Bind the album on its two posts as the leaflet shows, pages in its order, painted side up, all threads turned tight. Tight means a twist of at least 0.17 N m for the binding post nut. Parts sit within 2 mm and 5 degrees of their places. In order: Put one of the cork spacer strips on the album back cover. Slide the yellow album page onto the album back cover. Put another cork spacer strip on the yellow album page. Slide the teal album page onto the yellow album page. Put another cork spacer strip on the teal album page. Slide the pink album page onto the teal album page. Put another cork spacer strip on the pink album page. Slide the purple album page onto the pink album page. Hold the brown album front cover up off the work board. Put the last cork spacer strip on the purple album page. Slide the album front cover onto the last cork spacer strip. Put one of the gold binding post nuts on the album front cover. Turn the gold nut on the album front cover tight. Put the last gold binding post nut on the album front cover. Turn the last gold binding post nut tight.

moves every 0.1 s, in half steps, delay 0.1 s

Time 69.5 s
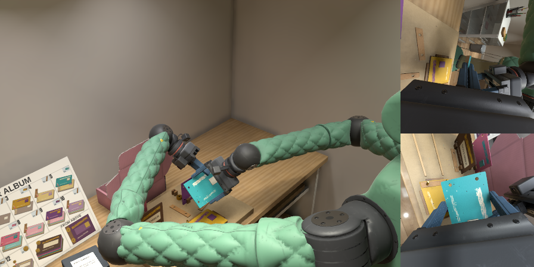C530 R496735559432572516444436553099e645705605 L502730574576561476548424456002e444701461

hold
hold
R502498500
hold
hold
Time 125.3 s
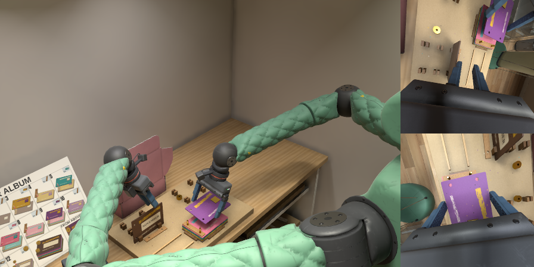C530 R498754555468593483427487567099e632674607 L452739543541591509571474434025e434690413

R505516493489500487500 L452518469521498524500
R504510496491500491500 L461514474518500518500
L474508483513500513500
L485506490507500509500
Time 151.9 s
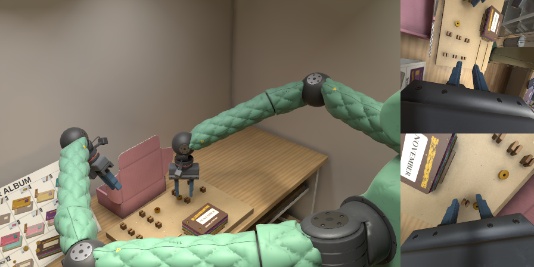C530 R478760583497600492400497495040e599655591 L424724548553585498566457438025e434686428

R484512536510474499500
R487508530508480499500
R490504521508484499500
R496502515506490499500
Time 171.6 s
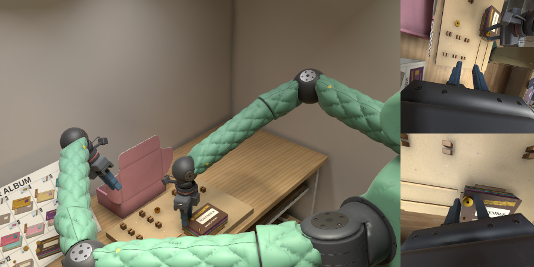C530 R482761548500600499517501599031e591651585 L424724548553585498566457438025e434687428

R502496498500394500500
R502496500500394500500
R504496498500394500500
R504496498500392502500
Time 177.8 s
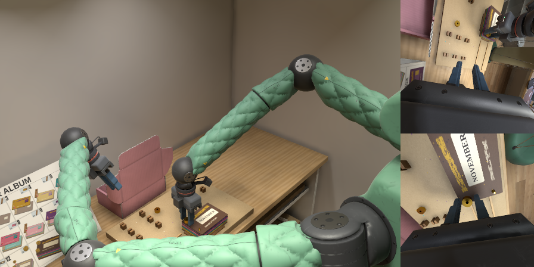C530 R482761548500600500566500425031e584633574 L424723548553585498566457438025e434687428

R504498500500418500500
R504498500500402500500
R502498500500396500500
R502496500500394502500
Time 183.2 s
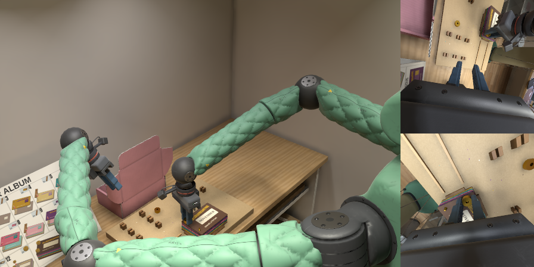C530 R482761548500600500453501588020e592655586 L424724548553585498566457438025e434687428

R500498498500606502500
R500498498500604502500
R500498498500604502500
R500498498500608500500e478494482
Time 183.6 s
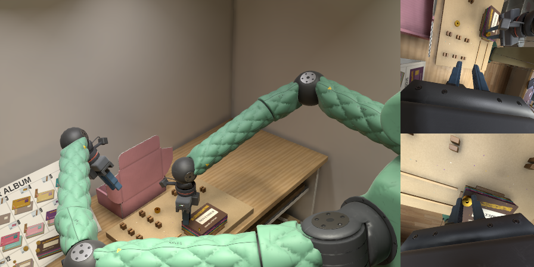C530 R482761548500600500531500595020e591650585 L424723548553585498566457438025e434687428

R500498500500606500500
R500498500500606502500
R500498500500604502500
R502498500500606502500e478490480
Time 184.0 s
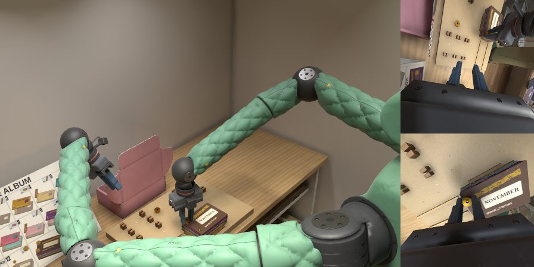C530 R482761548500600500594500534020e588644582 L424724548553585498566458438025e434687428

R502498500500606500500
R502498500500606500500
R502498500502602500500
R502498500502588500500
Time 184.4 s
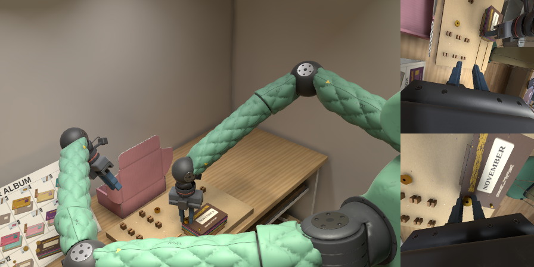C530 R482761548500600500594500465020e586639579 L424724548553585498566457438025e434687428

R502498500500568500511
R502498500500538500500
hold
hold
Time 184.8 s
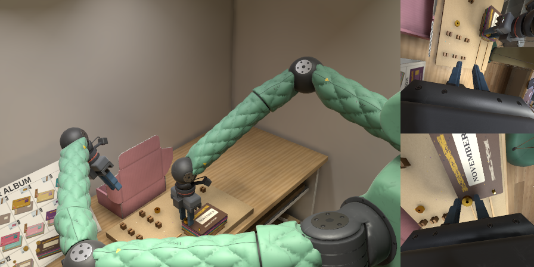C530 R482761548500600500565500424031e584635576 L424724548553585498566457438025e434687428

hold
hold
R504498498500474500500
R502498498500444500500
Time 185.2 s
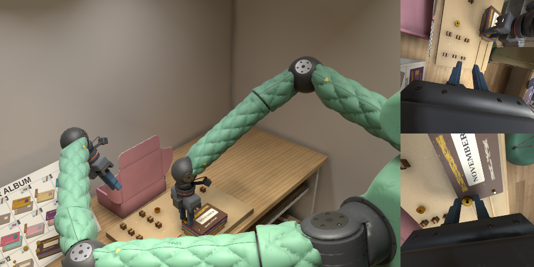C530 R482761548500600500570500429031e584635576 L424723548553585498566458438025e434686428

R502498500500420502500
R502496502500404502500
R504496500500396500500
R504496498500392500500e497544508
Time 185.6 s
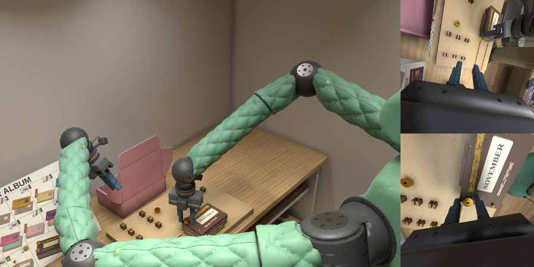C530 R482761548500600500598500479031e587640579 L424724548553585498566457438025e434687428

R502496498500392500500
R502496500500394500500
R504498500500394502500
R504498500500394502500
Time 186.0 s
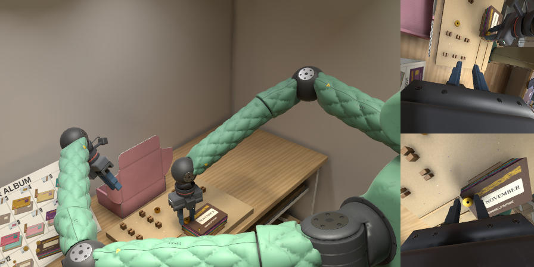C530 R482761548500600500583500556031e589645582 L424724548553585498566458438025e434687428

R504498500500392500500
R502496500500392500500
R502498498500396500500e496534500
R502496498500394502500
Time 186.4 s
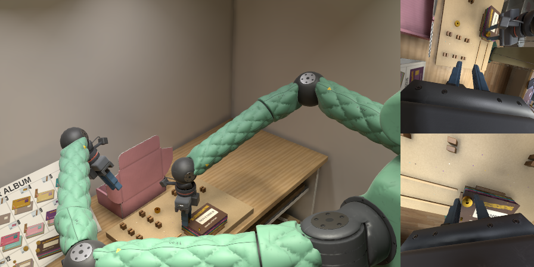C530 R482761548500600499515501599031e591652585 L424724548553585498566457438025e434687428

R504496498500396502500
R504496500500394500500
R502496500500396500500
R502498500500396500500e489528495
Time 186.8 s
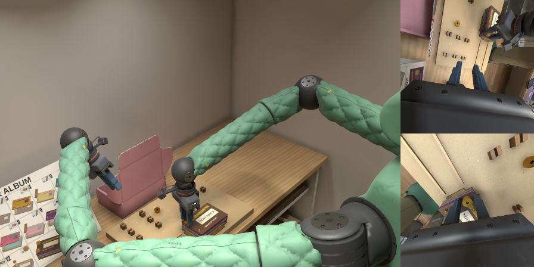C530 R482761548500600499440501580031e592655587 L424723548553585498566458438025e434687428

R502498500500392500500
R502496498500392500500
R504496498500396500500
R504496500500394502500
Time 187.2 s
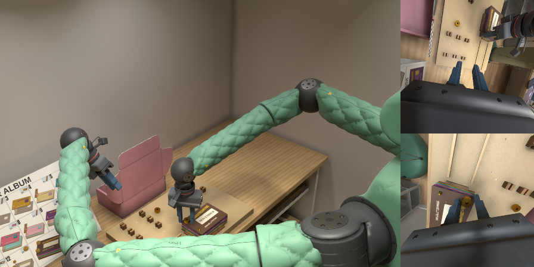C530 R482761548501600500400501502031e593659588 L424724548553585498566457438025e434686428

R504498502500392502500
R504498500500394500500e489520493
R502496498500394500500
R502496498502394500500
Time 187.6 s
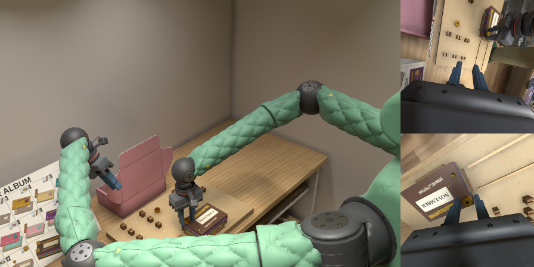C530 R482761548500600500423500436031e594661588 L424724548553585498566457438025e434687428

R502496500502396500500
R502498500500396500500
R504498500500412500500
R504496500500434500500
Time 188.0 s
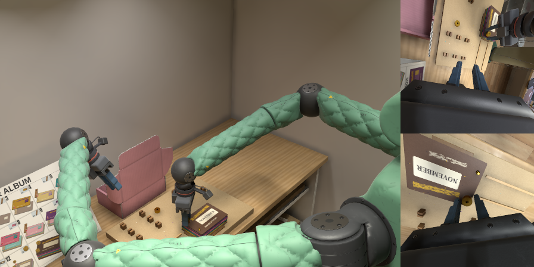C530 R482761548500600500490500401031e594663589 L424723548553585498566457438025e434687428

R502496498500462500500
R502496498
hold
R502496500500500500468
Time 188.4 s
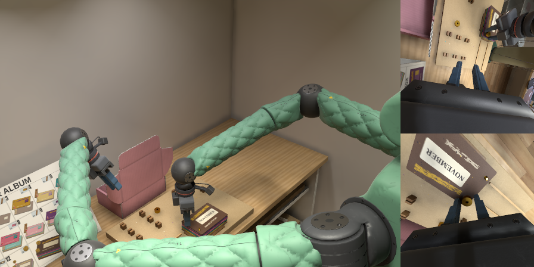C530 R482761548500600500513500401031e595664589 L424724548553585498566457438025e434687428

hold
hold
hold
hold
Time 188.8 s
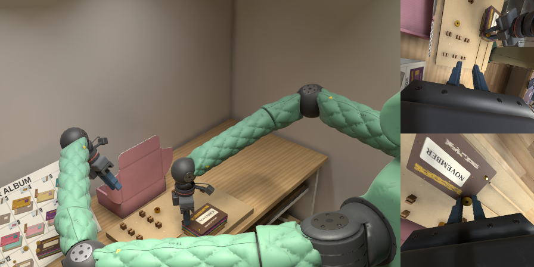C530 R482761548500600500514500401021e595664589 L424724548553585498566457438025e434687428

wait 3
R504498500500526500500e487508491
R504498500500556500500
R502498500500580500500
R502498498500598502500
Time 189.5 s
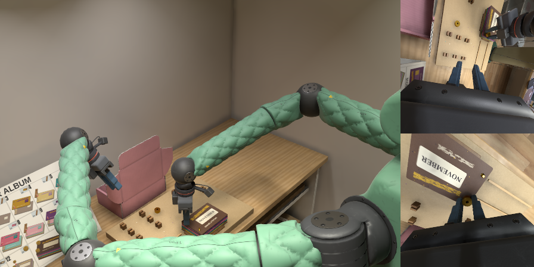C530 R482761548501600500485500401021e594663589 L424723548553585498566458438025e434686428

R502498498500604502500e485502490
R502498498500606500500
R502498498500606500500
R502498498500606500500
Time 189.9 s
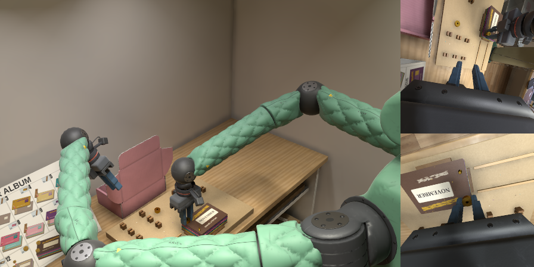C530 R482761548501600500420501441020e594661588 L424724548553585498566457438025e434687428

R502498498500608500500
R502498498500606500500e487498489
R502498498500606502500
R502498498500606502500
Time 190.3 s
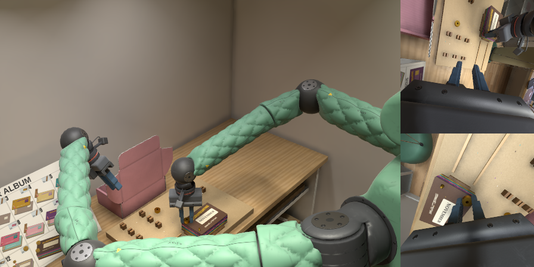C530 R482761548501600500400501508020e593659587 L424724548553585498566457438025e434687428

R502498498500606500500
R502498498500606500500
R502498498500604502500e485502490
R500498498500608502500
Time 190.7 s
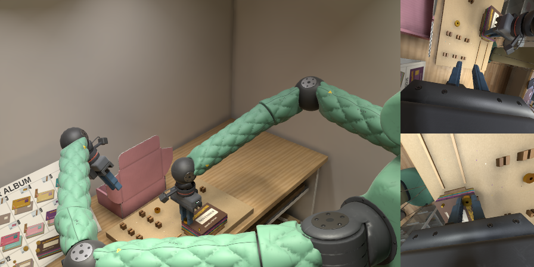C530 R482761548501600500436501577020e592656587 L424724548553585498566457438025e434687428

R500498498500608500500
R500498498500604500500e482496486
R500498498500604502500
R500498498500608502500
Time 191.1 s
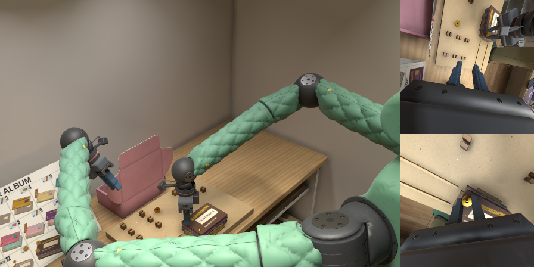C530 R482761548500600500511500599020e591652585 L424723548553585498566457438025e434687428

R500498500500606502500
R500498500500602502500e480494484
R500498500500578502500
R504496500500492500500
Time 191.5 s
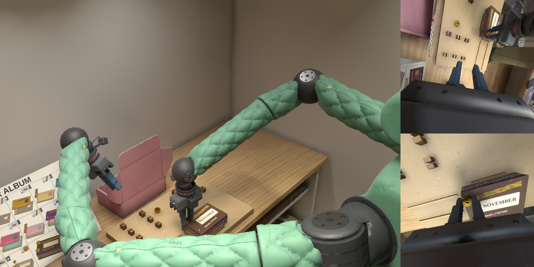C530 R482761548500600500579500562020e590648583 L424724548553585498566457438025e434687428

hold
hold
hold
hold
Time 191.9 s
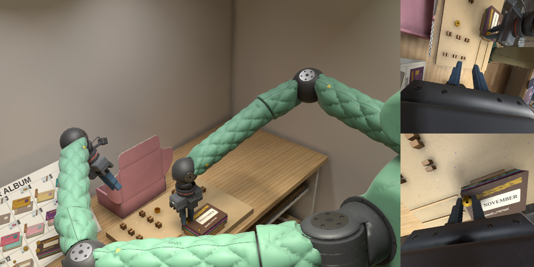C530 R482761548500600500577500564020e590647584 L424724548553585498566457438025e434686428

R502496500500516500500 L504496498
R502496500500532500500
R502496498500538500500
R502496498500538500500
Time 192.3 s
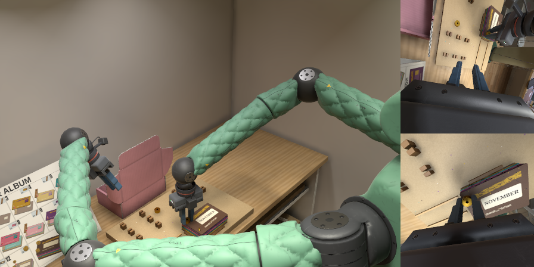C530 R482761548500600500587500549020e589647583 L424724548553585498566458438025e434686428

R502496498500524500500
hold
hold
R504496500500510500500
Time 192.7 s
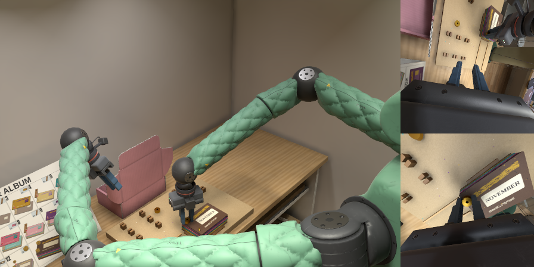C530 R482761548500600500592500540020e589646583 L424724548553585498566457438025e434686428

R504496500500518500500
R502496498500522500500
R502496498500520500500
R502496498500512502500
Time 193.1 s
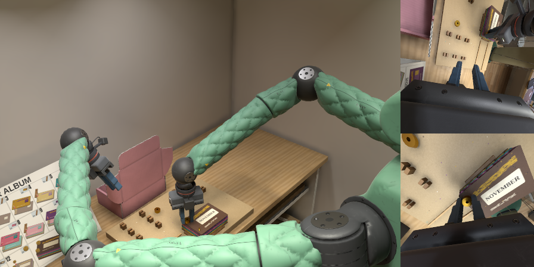C530 R482761548500600500596500528020e589645582 L424724548553585498566457438025e434686428

hold
R502496498500502500500
hold
hold
R502496498500510500500
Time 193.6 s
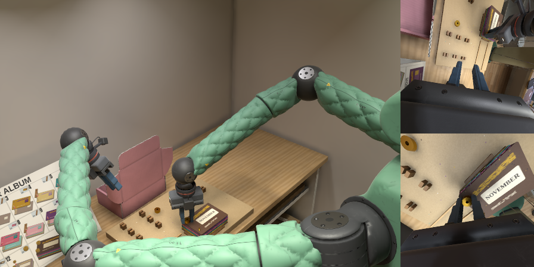C530 R482761548500600500597500525020e589645582 L424724548553585498566457438025e434686428

R502496498500518500500
R502496498500522502500
R502496498500522502500
R502496498500514500500
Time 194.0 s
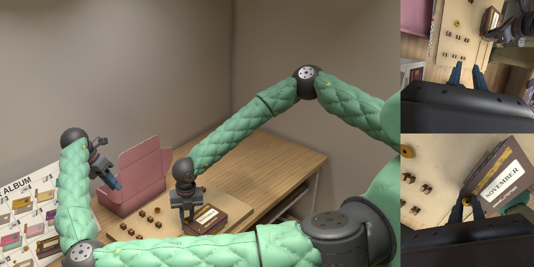C530 R482761548500600500599500513020e589644582 L424724548553585498566457438025e434686428

hold
hold
R502496498498502500515
hold
hold
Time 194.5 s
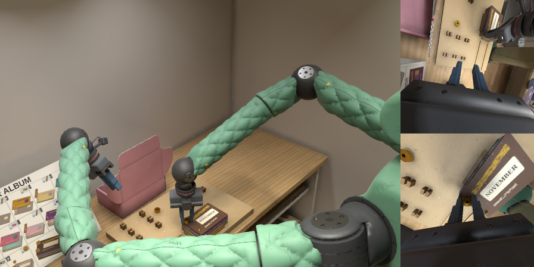C530 R482761548500600500600500509020e588644582 L424724548553585498566457438025e434686428

R504498498500500502500
R504498500
hold
hold
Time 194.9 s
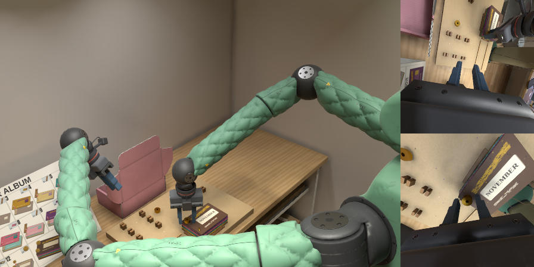C530 R482761548499600500600501509035e588644582 L424724548553585498566457438025e434686428

hold
hold
R502496500500472500500
R502494500500442500500
R504494500500418500500
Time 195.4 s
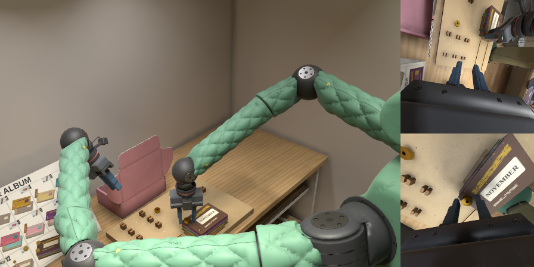C530 R482761548500600500599500517035e589644582 L424724548553585498566457438025e434686428

R504496498500400500500
R502496498500394500500e496536502
R502494500500392500500
R504494500500394500500
